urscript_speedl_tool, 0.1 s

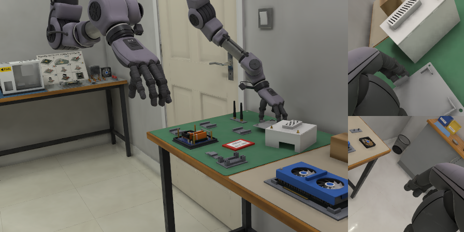R -73 172 825, 0 100 0, 69 0 -73, 96, tips 15 -12 123, 26 105 124, 5 106 125, -16 106 122, -40 102 103. L 368 442 1440, 0 100 1, -59 -1 81, 87, tips 14 4 125, 25 -98 126, 5 -98 125, -11 -40 59, -27 -38 55. Base. Camera 475, -2 26 96, 100 7 0

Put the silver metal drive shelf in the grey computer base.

speedl(in_tool([0.000, 0.000, 0.000, 0.00, 0.00, 0.00]), a=5) # right
rq_move(0) # right
set_thumb([0.000, 0.000, 0.000]) # right
set_index([0.000, 0.000, 0.000]) # right
set_middle([0.000, 0.000, 0.000]) # right
set_ring([0.000, 0.000, 0.000]) # right
set_little([0.000, 0.000, 0.000]) # right
speedl(in_tool([0.164, 0.053, -0.088, 0.04, -0.02, 0.88]), a=5) # left
rq_move(63) # left
set_thumb([0.000, 0.000, 0.000]) # left
set_index([0.000, 0.000, 0.000]) # left
set_middle([0.000, 0.000, 0.000]) # left
set_ring([0.000, 0.000, 0.000]) # left
set_little([0.000, 0.000, 0.000]) # left
set_base([0.000, 0.000, 0.00])
